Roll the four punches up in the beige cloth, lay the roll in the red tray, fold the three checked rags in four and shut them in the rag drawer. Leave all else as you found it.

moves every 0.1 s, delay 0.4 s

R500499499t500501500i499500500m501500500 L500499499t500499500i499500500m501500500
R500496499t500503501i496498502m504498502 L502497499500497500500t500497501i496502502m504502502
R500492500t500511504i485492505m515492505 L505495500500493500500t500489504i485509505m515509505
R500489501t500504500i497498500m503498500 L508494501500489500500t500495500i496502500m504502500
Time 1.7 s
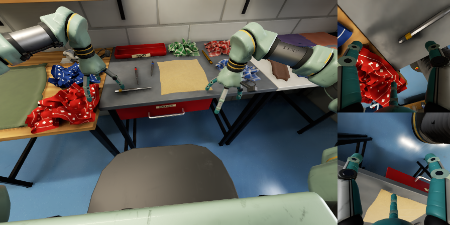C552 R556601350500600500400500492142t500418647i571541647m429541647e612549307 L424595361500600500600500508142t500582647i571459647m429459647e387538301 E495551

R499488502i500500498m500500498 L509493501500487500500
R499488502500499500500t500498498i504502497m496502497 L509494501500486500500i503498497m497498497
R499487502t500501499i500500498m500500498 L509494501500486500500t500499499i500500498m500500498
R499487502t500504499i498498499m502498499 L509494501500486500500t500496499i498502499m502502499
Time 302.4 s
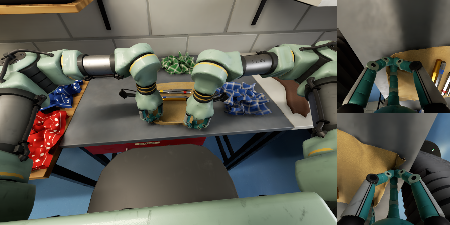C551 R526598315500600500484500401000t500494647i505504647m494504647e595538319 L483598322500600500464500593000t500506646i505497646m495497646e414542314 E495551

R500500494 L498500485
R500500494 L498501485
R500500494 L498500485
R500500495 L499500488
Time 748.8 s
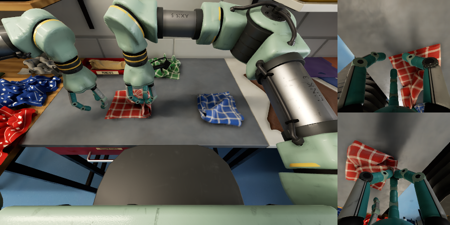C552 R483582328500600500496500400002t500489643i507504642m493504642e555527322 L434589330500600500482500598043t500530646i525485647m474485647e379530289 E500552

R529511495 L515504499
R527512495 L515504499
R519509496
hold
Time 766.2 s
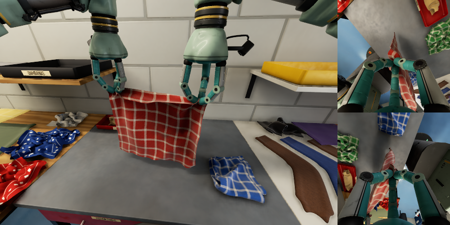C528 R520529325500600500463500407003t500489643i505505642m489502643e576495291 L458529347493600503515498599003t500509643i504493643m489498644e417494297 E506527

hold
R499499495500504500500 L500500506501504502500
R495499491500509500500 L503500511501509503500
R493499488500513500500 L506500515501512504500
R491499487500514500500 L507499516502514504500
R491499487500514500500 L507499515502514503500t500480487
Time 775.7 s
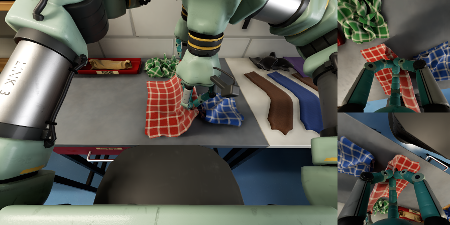C552 R520566309500600500400500504002t500490643i505505642m490502643e587527317 L521566371499597522598497518002t500508643i502492642m489501644e465514316 E500552

hold
L501500499
L499499499500500499500
R499499498
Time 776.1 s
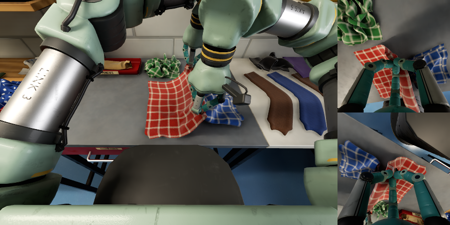C552 R527571308500600500400500504002t500490643i505505642m490502643e595531314 L528571371499598521598497518002t500508643i502492642m489501644e473518316 E500552

hold
hold
R493503499 L492503499499500500500
R487507499500499500500 L486507500
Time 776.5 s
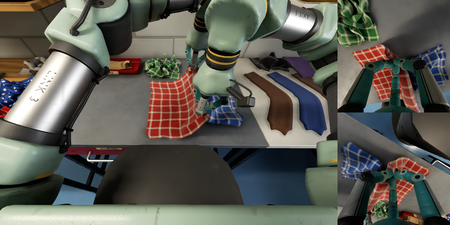C552 R528572309500600500400500504002t500490643i505505642m490502643e595531314 L529572371500598521598497518002t500508643i502492643m489501644e473518316 E500552

R482511500 L480510500498500500500
R480512500 L479512500497500500500
R480512500 L479512500
R480512499500499500500 L479512500497499500500
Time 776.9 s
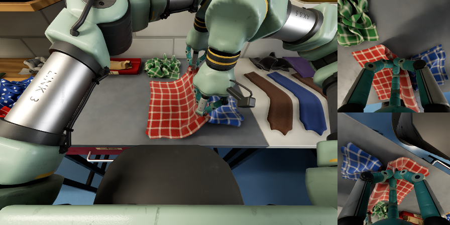C552 R528573308500600500400500504002t500490643i505505642m490502643e594532315 L528573371500598521598497518002t500508643i502492643m489501644e471519316 E500552

R481512499 L479511500497499500500
R481512499500499500500 L479511500497499499500
R481512500 L479512500497500499500
R480511500501499500500 L479512500497500500500e483513506
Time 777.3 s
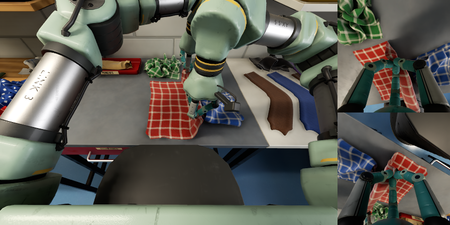C552 R522577309500600499400500503002t500490643i505505642m490502643e588534318 L522577371500598518598497518002t500508643i502492643m489501644e465520318 E500552

R480512500 L479512500497500500500
R481512500 L480511500497500500500
R481512499500499500500 L480512499
R481512500 L480512500497499500500
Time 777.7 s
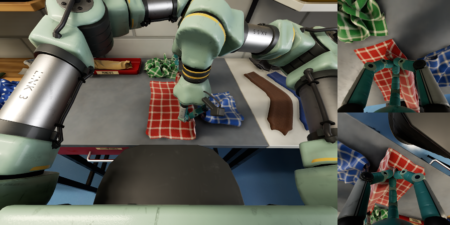C552 R516581309500600499400500502002t500490643i505505642m490502643e582537321 L516581372500599514598497519002t500508643i502492642m490501644e459522320 E500552

R481512500500499500500 L479512500
R481512500 L479511500497499500500
R481512499500499500500 L480512500497500500500
R481512500 L480512499497500500500
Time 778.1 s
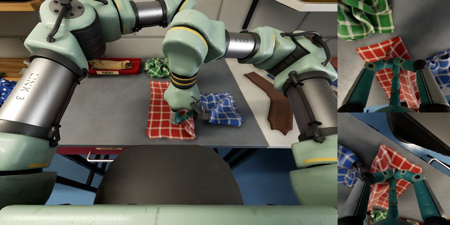C552 R510585309501600500400501501002t500490643i505505642m491502643e576540323 L509585372500599511598498519002t500508643i502492642m490501644e453525322 E500552

R481512499500499500500 L480512499497500500500
R481512500501499501500 L480511500497499500500
R481512500501499501500 L480512500497499500500
R481512500 L480512500497499500500
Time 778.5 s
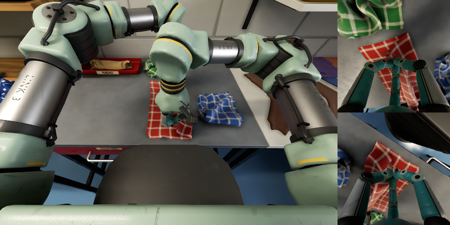C552 R504590310501600500400501500002t500490643i505505642m491502643e569543324 L503590372500600508598498520002t500508643i502492642m490501644e448528322 E500552

R482512500500499500500 L480512500497500500500
R481512500 L480511500497500500500
R482512500500499500500 L480511500497500500500
R482511499 L482511499
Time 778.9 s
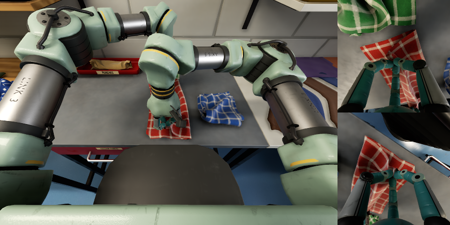C552 R497594310500600500400500499002t500490643i505505642m491502643e564546325 L496594372500600504598499521002t500508643i502492642m490501644e443530323 E500552

R488508499 L487508499498500500500
L493504499
hold
hold
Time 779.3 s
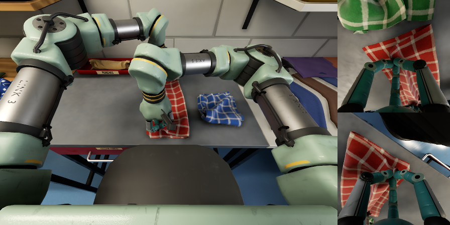C552 R491598310500600500400500498002t500490643i505505642m491502643e558548325 L490598373500600501598500521002t500508643i502492642m490501644e439533323 E500552

hold
R498499499500499501500 L497500499
R497500499 L494501500501499500500
R495501499 L491502501
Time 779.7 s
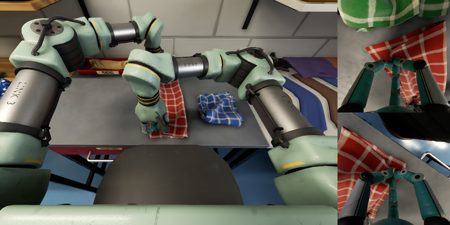C552 R489600310500600500400500498002t500490643i505505642m491502643e556549325 L487600373500600499598500521002t500508643i502492642m490501644e438533323 E500552

R495502499 L490502501
hold
hold
hold
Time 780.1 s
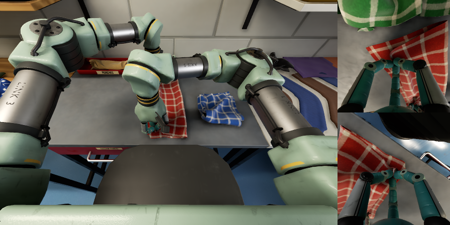C552 R488600310500600500400500497002t500490643i505505642m491502643e556549325 L486601373500600500598500522002t500508643i502492642m490501644e436534323 E500552

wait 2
Rt500519488i479486483m525488481 Lt500481488i481518481m529510479
Rt500510495i489492493m515494491 Lt500491495i491512491m518503490
Rt500498501i504500502m501503501 L500499499t500504501i507503501m502495500
R500500499t500493503i510504504m495506503 Lt500509503i513499504m496491503
